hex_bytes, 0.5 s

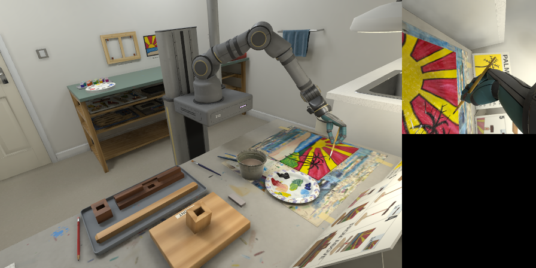R 490 486 795, -18 88 -43, 92 0 -39, 0, tips 13 35 105, 17 45 105, 3 46 106. Base. Camera 551, -4 45 89, 100 10 0

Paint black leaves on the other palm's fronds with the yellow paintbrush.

7D272286D8207FD83CFFF800800800800800800800800800800800800
